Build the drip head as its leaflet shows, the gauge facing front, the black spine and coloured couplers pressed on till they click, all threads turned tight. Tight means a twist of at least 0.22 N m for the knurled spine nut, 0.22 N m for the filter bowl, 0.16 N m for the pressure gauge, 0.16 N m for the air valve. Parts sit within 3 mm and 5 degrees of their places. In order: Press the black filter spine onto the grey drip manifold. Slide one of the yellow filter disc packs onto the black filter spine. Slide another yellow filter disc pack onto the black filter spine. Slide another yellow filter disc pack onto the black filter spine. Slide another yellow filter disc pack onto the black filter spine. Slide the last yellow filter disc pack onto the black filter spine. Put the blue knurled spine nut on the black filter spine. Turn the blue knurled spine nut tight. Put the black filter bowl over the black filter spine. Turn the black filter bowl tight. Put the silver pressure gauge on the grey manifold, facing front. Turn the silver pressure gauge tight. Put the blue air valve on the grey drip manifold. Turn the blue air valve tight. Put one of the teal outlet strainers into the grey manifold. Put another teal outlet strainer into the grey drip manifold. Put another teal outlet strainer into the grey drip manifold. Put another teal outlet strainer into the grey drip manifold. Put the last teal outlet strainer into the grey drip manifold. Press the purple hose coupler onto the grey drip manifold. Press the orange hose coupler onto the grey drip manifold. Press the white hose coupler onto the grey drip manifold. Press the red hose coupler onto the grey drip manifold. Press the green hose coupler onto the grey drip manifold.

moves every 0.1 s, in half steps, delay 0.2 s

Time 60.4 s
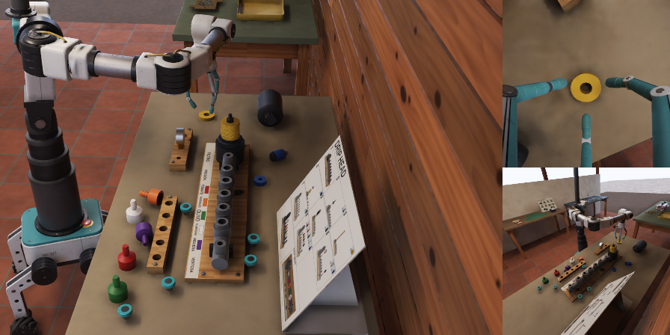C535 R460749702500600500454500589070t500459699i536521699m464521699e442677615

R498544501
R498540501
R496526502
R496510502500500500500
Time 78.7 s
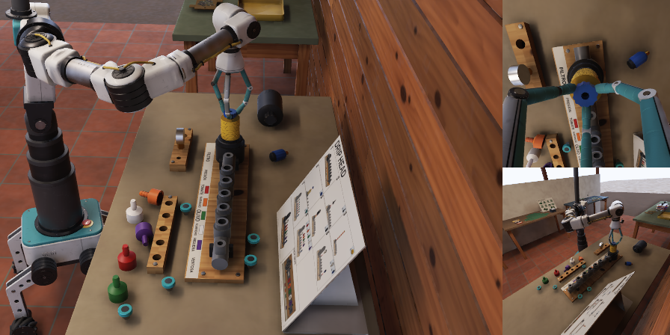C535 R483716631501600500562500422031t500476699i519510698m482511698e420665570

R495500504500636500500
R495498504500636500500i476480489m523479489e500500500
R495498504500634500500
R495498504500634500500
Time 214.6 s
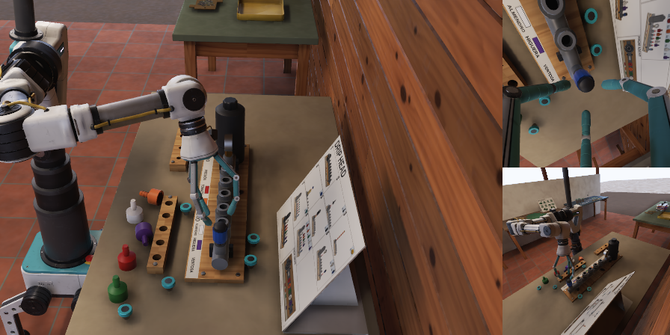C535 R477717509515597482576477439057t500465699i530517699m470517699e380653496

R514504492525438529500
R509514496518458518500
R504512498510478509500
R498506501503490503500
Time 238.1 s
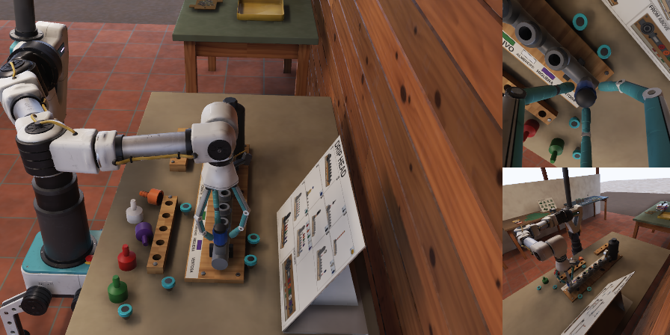C535 R479729508500600500547500412044t500472699i525514699m476514699e391663498

hold
hold
hold
R499498503500500500500
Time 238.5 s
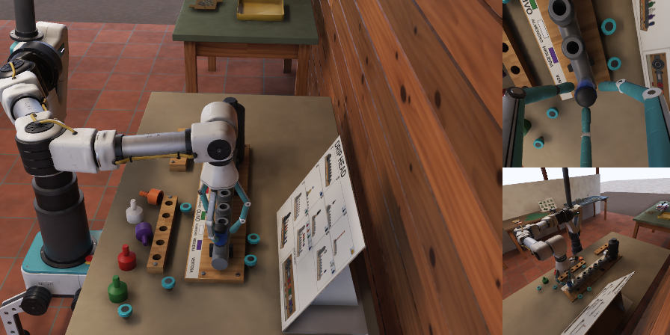C535 R479729509500600500567500426044t500472699i525514699m476514699e391663498

hold
Rt500502500i498499500m501499500
R497496503t500504500i496498500m503498500
R497496503500504500500
R497496503500508500500t500504500i497498500m503498500
R498496501500514500500t500499500i501500500m499501500
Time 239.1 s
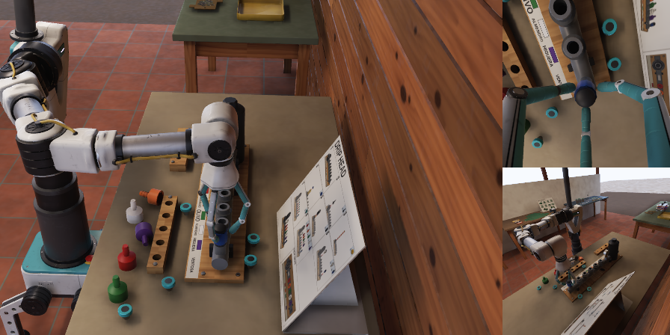C535 R479729509500600500567500425037t500475699i521513699m478512699e391663499

R498496501500530500500t500505498i493496498m507496498
R498496501500552500500t500513496i483490495m517491495
R497498503499584498500t500522493i473485490m526485490
R497496503499612498500t500519494i476487491m521487492e500494500
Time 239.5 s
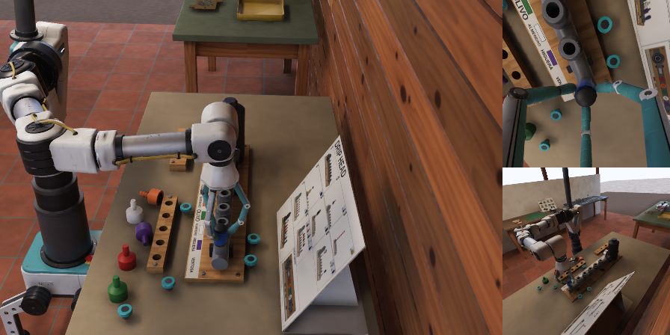C535 R479729508499600500552500415032t500477698i519511699m482511698e391663499

R497496503500630500500t500516496i481490493m517490494
R499496503500636500500t500515496
R499496503500638500500m517489494
R499496503500638500500i481489493
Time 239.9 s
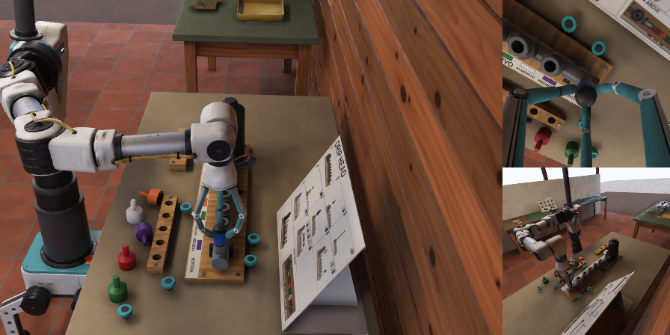C535 R479729509500600500481500402031t500478698i519511699m482511698e390663498

R499496503500636500500t500517495i478487492m521487492
R499496503500636500500t500519494i475485490m524485490
R498496501498636501500t500522493i472483488m527484488e505496502
R498496501498638501500
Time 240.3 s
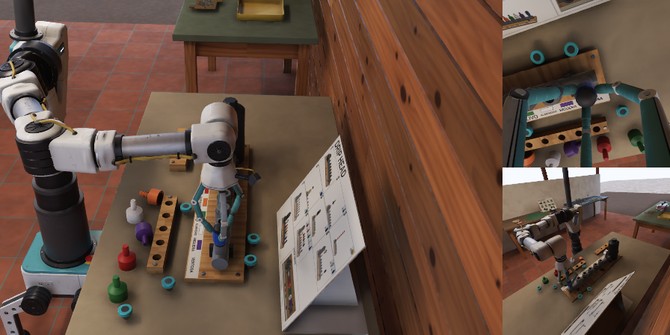C535 R479729509500600501413500450030t500478698i518511699m482511698e391663498

R498496501497638499500
R498496501499638498500t500521493
R498496501499638498500
R500496500500638500500e501496502
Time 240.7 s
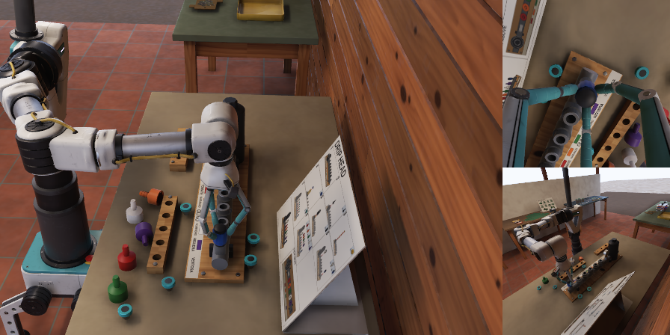C535 R479729509500600500405500532030t500479698i518511698m482511698e390663498

R498496501500636500500
R498496501500636500500
R498496501500638500500
R498496501500638500500
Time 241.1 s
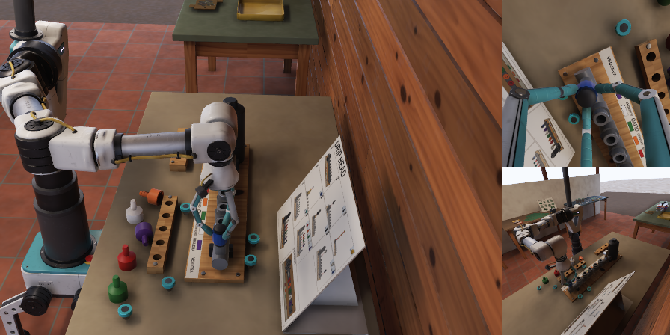C535 R479729509500600500472500596030t500479698i519511699m482511698e390662498

R498496501500638500500
R498496501500636500500e503498501
R498496501500636500500
R498496501500634500500
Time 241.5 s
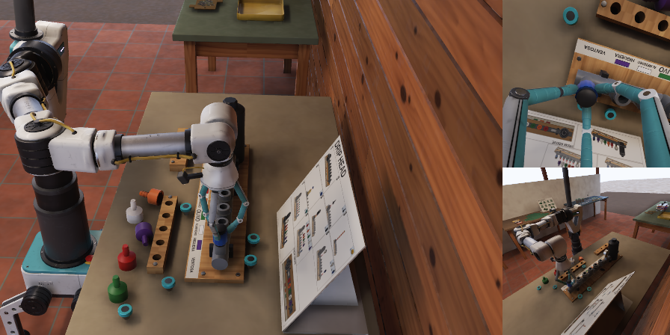C535 R479729509500600500554499584030t500479698i519511699m483511698e390663498

R498496501500616500500i470484487
R498496501500592500500
R498496501500556500500
hold
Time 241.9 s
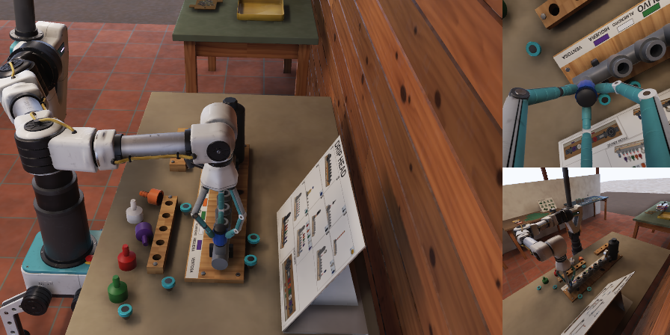C535 R479729509500600500593500536030t500479698i519511699m483511698e390663498

R498496501500508500500
hold
hold
R499496503498498501500t500516495i477488491m520487492
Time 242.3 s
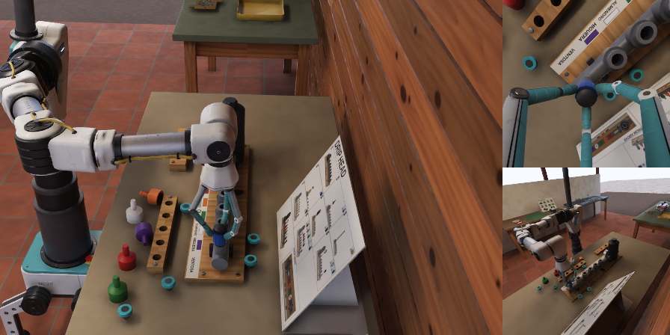C535 R479729509500600500597500524030t500479698i519511699m483511698e390663498

R499496503498494501500t500505499i492496498m507496498
R499496503500484500500t500499500i501500500m499500500
R498496501500470500500t500499500i501501500m499501500e498496501
R496496502500446500500t500499500i502501500m499501500
R496496502500422500500t500498500m499501500
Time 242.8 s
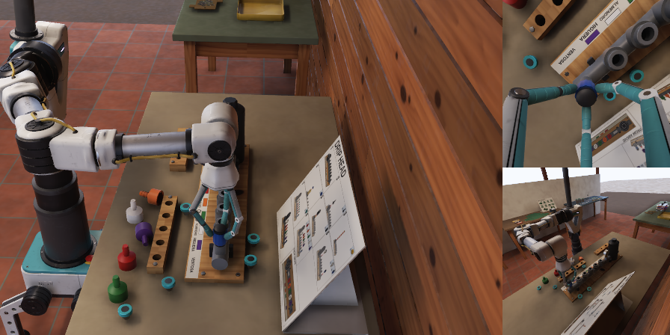C535 R480729509500600500595500530033t500476698i520512699m481511698e390662499

R497498503500398500500i501500500m498501500
R497498503500384500500t500499500
R497498503500374500500
R497496503500370500500t500499500i502501500m498501500e503502501
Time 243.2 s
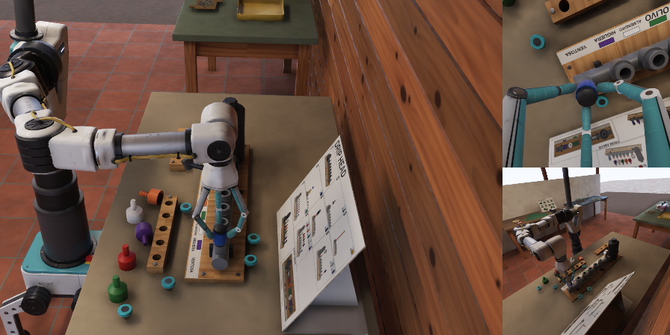C535 R479729509500600500569500573037t500474698i522513699m480512698e390662498

R498496501499370498500t500498501m497501501
R499496503499370498500m497501501
R499498503500370500500t500498501m498501501
R497498503500368500500e505496502
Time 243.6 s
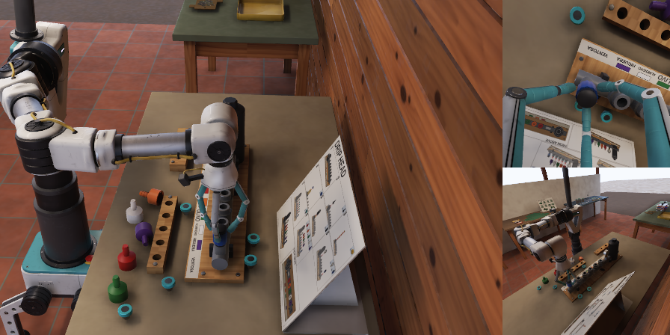C535 R479729509500600500495500600042t500473699i524514699m477513699e390663498

R499496503500368500500
R496496502499370498500
R497496503499370498500i501500500
R496498502500370500500
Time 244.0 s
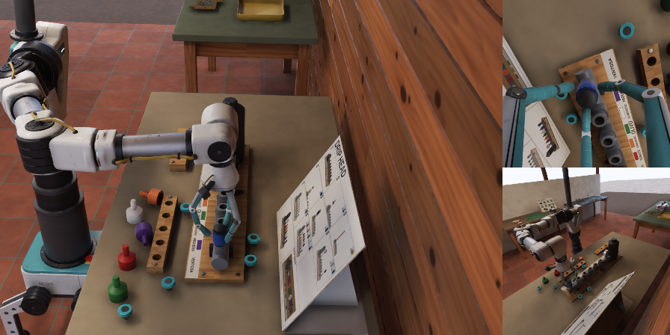C535 R479729509500600500418500557043t500472700i524514699m476514699e390662499

R499496503500368500500
R499496503500368500500
R497496503500370500500e503500501
R496498502500370500500
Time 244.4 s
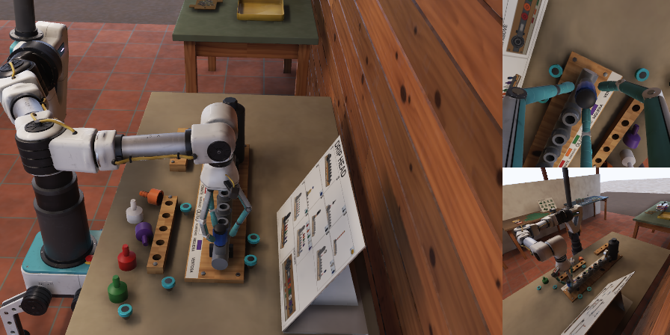C535 R479729509500600500401500489044t500472700i525514699m476514699e391663499

R497496503500370500500
R499496503500370500500
R499496503500370500500
R496498502502368499500e500500500
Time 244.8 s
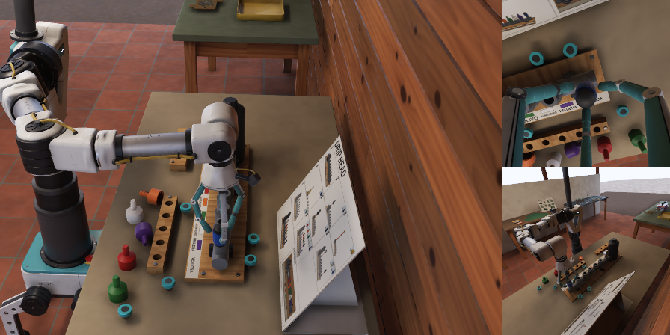C535 R479729509500600500440500420044t500472700i525514699m476514699e391663499

R496498502502368499500
R496496502500372500500
R499498503500390500500
R499498503500412500500
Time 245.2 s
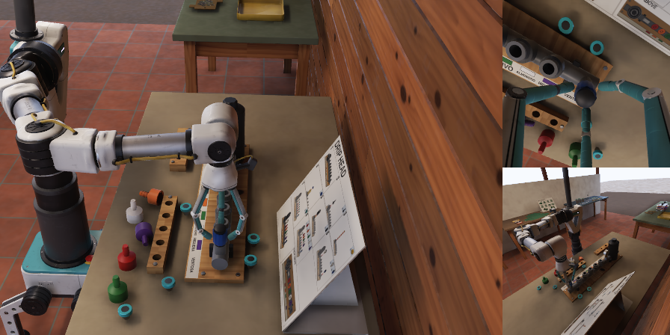C535 R479729509500600500527500404044t500472700i525514699m476514699e390663498

R499496503500446500500
hold
hold
hold
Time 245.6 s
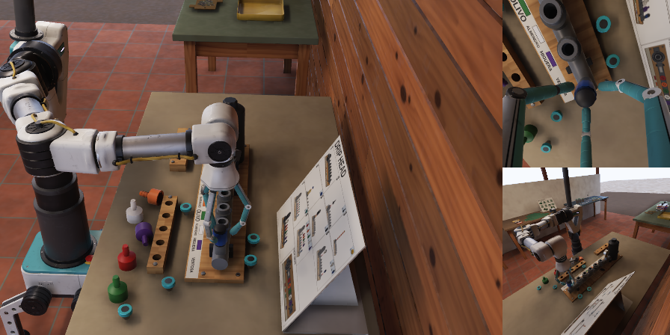C535 R479729509500600500562500422044t500472700i525514699m476514699e391664499

hold
R497496503500502500500t500505500i496498500m504498500
R497496503500504500500
R497496503499508498500t500505500m504498500
R498498501499514498500t500501500i499500500m501500500
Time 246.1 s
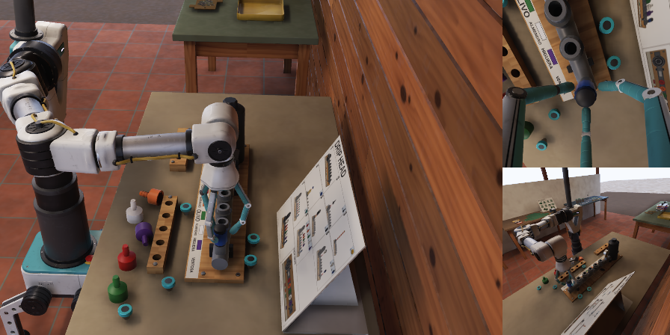C535 R479729509499600500562500422039t500475700i523513699m478513699e391664499

R498498501500530500500t500508497i492495497m509495497
R498498501500550500500t500515495i483490494m518489494
R499498503500580500500t500514496i485492495m514491495
R499496503500606500500t500516495i482491494m516489494e498496501
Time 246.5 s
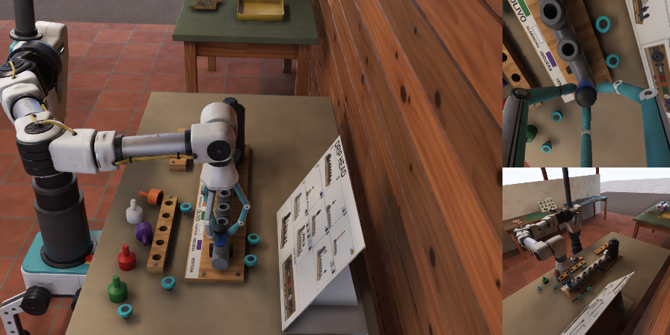C535 R479729509500600500552500414032t500477699i520511698m482511699e391664498

R499496503500624500500t500518494i480489493m519488492
R499496503500630500500t500520493i477487491m522486491
R498496501499630498500t500522493i475485490m525485489
R498496501499630498500t500523492i474483489m527483488
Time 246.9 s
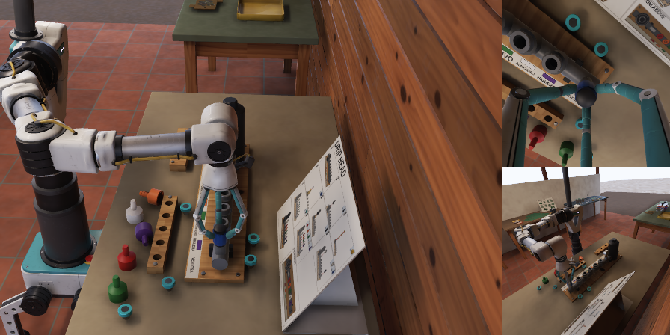C535 R479729509499600500479500402030t500478698i518511698m482511698e391663499

R498496501500632500500e503496501
R500496500500632500500
R500496500500632500500
R498496501499630498500
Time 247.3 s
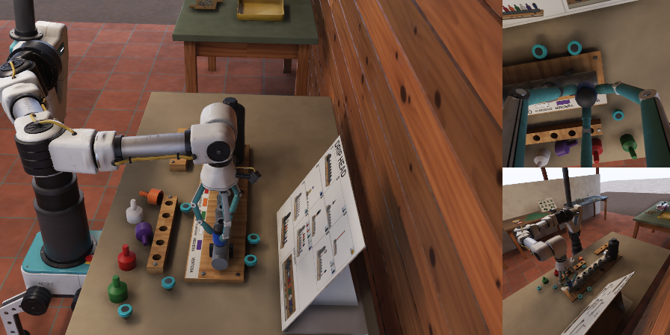C535 R479729509500600500420500440030t500479698i518511698m482511698e390663498

R498496501500630500500
R498496501500630500500
R498496501498632501500
R498496501498630501500e505496502
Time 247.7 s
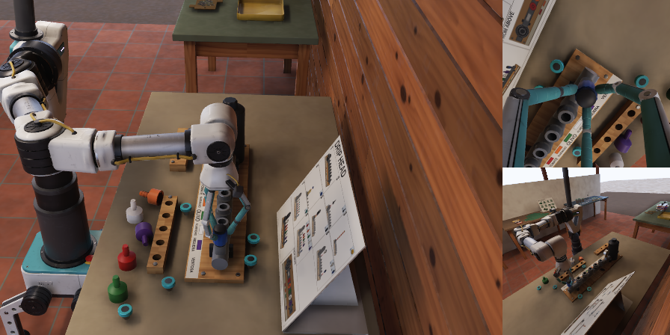C535 R479729509500600501404500526030t500479698i518511698m483511698e390663498

R498496501500618500500
R497496499500604500500
R497496499500584500500t500522493i473482489
R498496501498570501500
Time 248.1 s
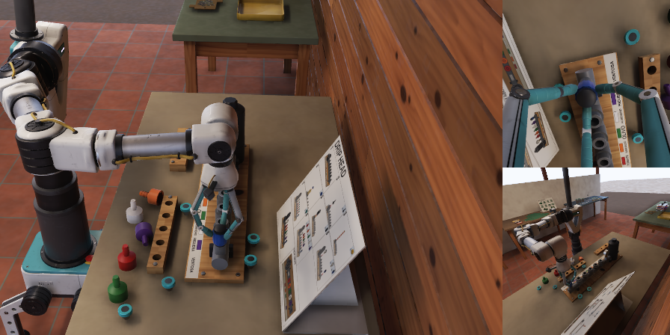C535 R479729509500600500441500581030t500479698i518511698m483511698e390663498

R496496502498560501500
R496496502499556498500
R496496500499556498500
R496496500500556500500
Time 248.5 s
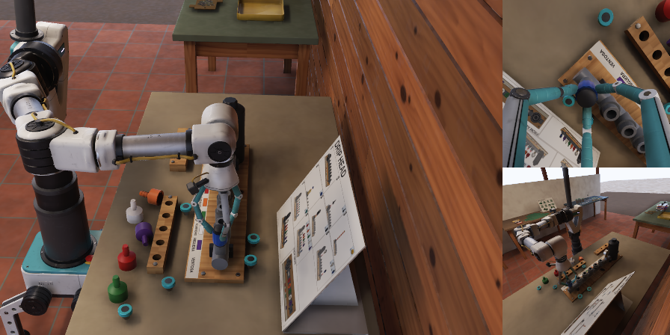C535 R479729509500600500481500598030t500479698i519511698m483511698e390663498

R498496501500556500500e505496502
R496496502500556500500
R496496502498556501500t500521494m524481489
R496496502498556501500i472485488m522480489
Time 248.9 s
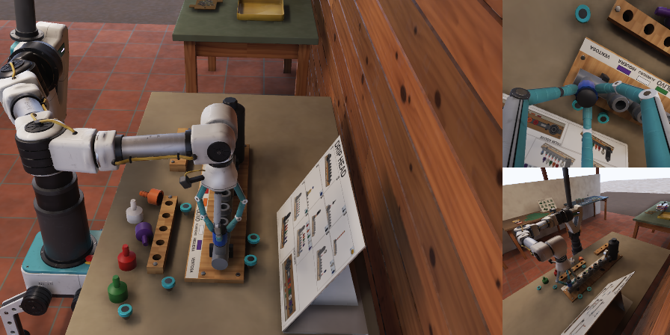C535 R480729509500600500516500599030t500479698i520510698m484512698e390662498

R494496502500556500500
R494496502500554500500t500520493i472488489m519480490
R494496502500544500500t500519494i472490490m516480491
R494496502500532500500t500518494i472491490m515479491
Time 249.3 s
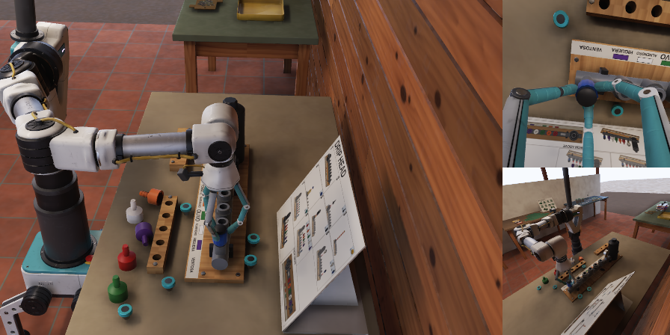C535 R480729509500600500552500585030t500479699i522508698m486513698e390662498

R494496502500524500500
R494496502500520500500i472492490m514478491
R496496502500520500500i470492489m515476491
R496496502500520500500t501519494m515474490
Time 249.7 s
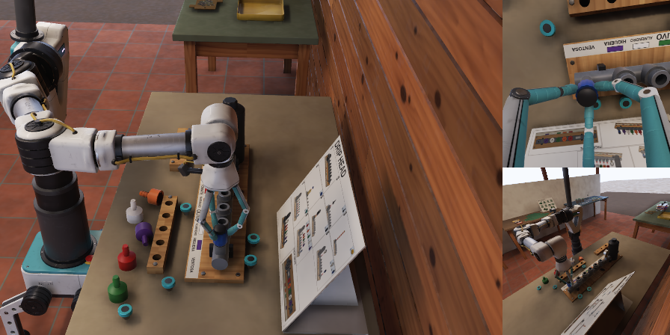C535 R480729509500600500564500576030t500479698i521508698m486514698e390663498

R496496502500520500500i469494489m515473490
R496496502500498500500
Rt501519494i467496489m514471490
Rt501519494i467497489m514470490
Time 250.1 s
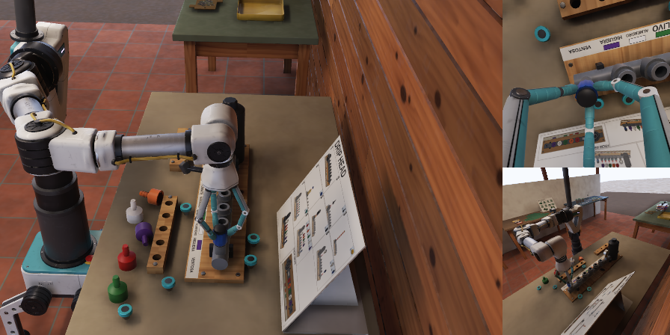C535 R479729509500600500572500570030t500479698i521507698m486515698e390663498

Rt501519494m514469489
hold
Rt501517495i472496491m513473491
R498496501500504500500t500507498i488499497m506490497
Rt500499500i501500500m500501500
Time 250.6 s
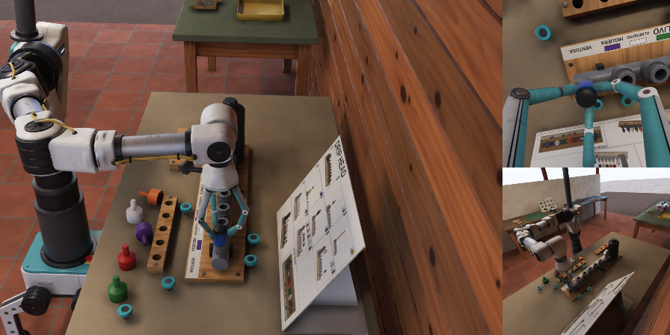C535 R479729509500600500568500573030t500479698i520507698m485514698e390663498

R498474501i501501500m499500500
R499450503t500498500i501501500m498500500
R513440506t500498500i501501500m498499500
R530452510t500496500i501502500m495501500
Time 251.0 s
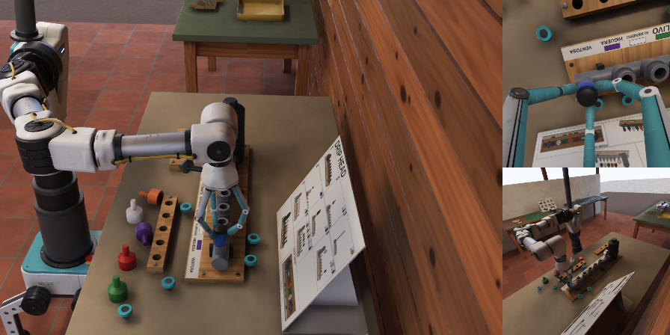C535 R480724508500600501569500572034t500477698i523509698m484516698e390662499

R560486515t500496501i501504501m494500501
R584522520i501504501m494499501
R583570518t500498501i501503501
R564606515497500499500m498499500
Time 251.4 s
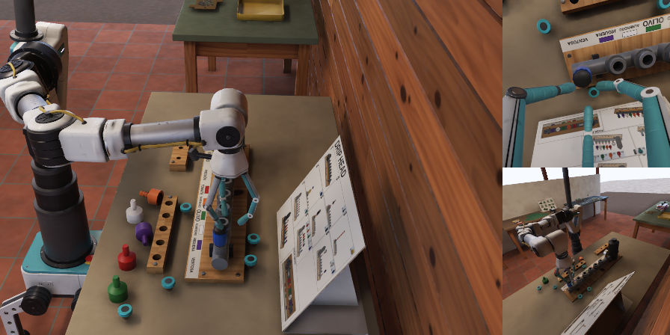C535 R489722510500600501569500572041t500473699i524512699m478515699e400660504

R535614507
R515598505
R503560503i500501500
R499528503
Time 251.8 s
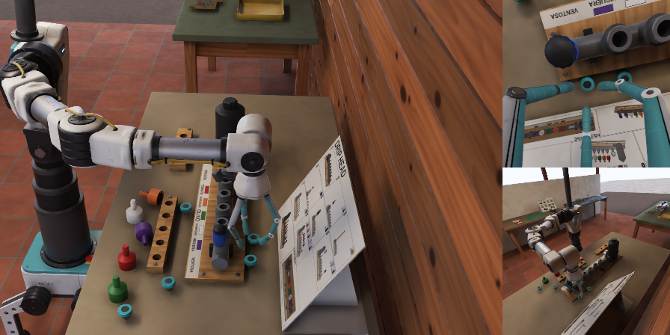C535 R498741512499600500570501572043t500472700i524513699m476514699e408667509

hold
hold
R497496503
hold
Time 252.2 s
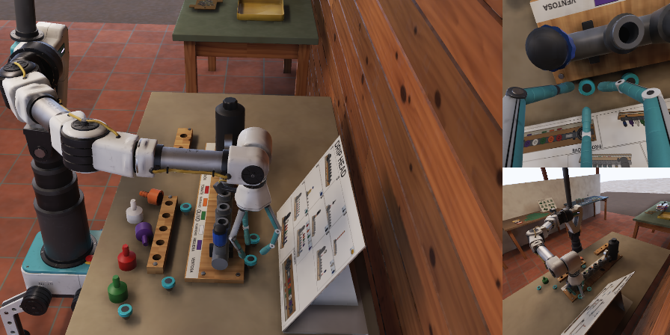C535 R498745512500600500569500572044t500472700i524514699m476514699e408668509

R497510503
R497526503500498500500
R497540503e504512505
R495542504e506516504
R497530503e506514504
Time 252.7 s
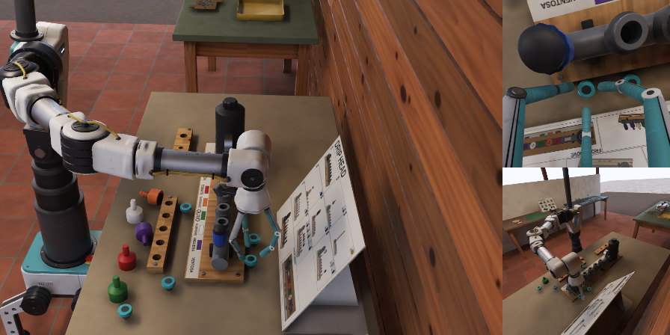C535 R498751512500600500569500573044t500472700i524514699m476514699e408670509

hold
hold
hold
hold
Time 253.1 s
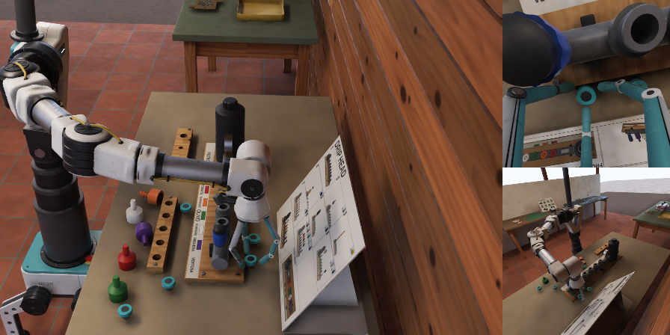C535 R498754512500600500569500573044t500472700i524514699m476514699e408671509

hold
R497496503
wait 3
Rt500505500i496498500m503498500
R497496503500502500500i496497500m504497500
R497496503500504500500t500505500i496497500
Rt500505500i496497500m504498500
R499496503500504500500t500501500i499500500m501500500
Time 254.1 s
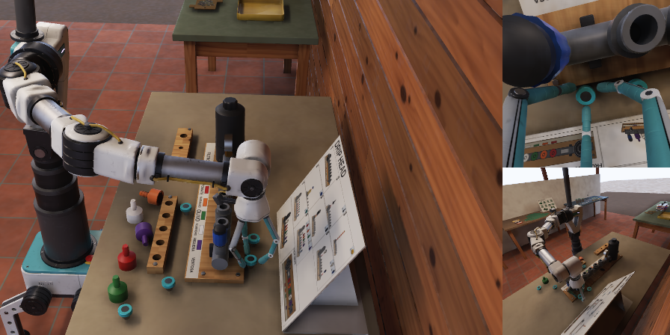C535 R498754512500600500570500572034t500477700i520512699m480512699e408671509

R499492503t500505498i494497498m506496498
R496470502t500508498i490494497m510493497
R496440502t500505498i494497498m506496498
R495402504t500505499i494496498m507496498
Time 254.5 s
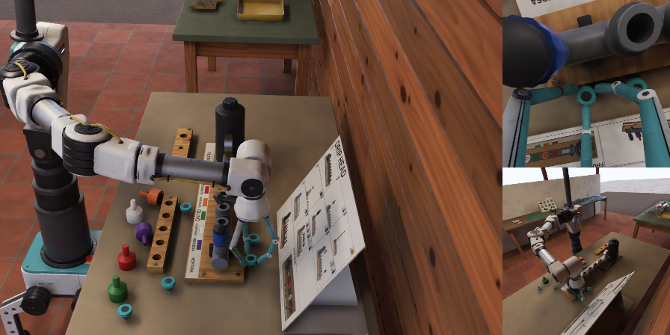C535 R498753512500600500571500571028t500480699i517510699m482511699e408670509

R490376508500498500500t500506499i493496498m509495498
R483360516t500507498i492495497m509495497
R471362525i491495497m509494497
R453388538498498501500m510494497
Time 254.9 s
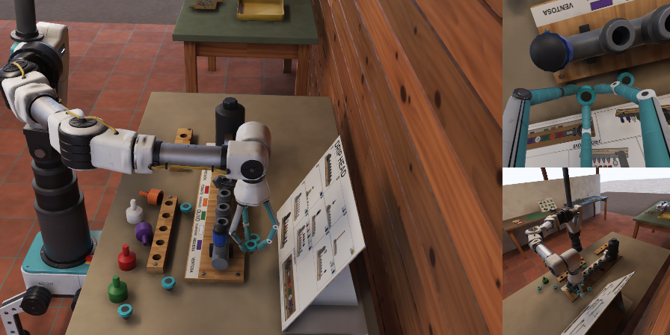C535 R497733513500600500570500571028t500480699i517510699m482511699e407663508

R438424553t500507498
R426474562t500508498i489494497m511493497
R424514563501498502500t500509497i488493496m513492496e450508468
R442544547t500510497i487493496
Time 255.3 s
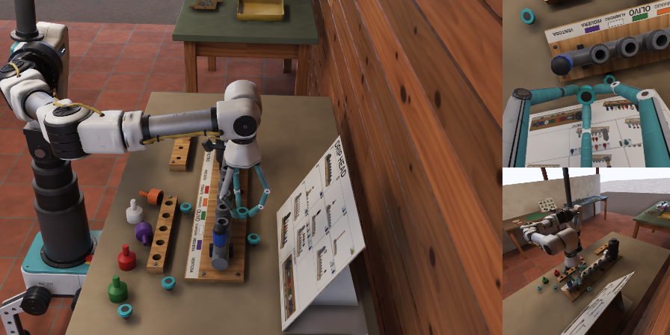C535 R489718520501600499570500572028t500481699i517510699m482511699e400658504

R464554530503498501500
R484540515
hold
R497502503
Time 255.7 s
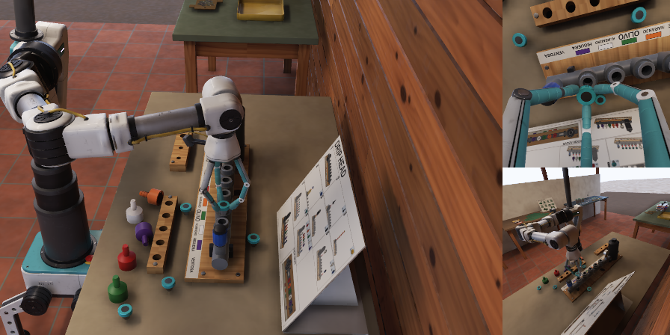C535 R480726528500600499569500572027t500481699i517510699m482511699e395661501

hold
hold
R496508502
R496516502499500498500
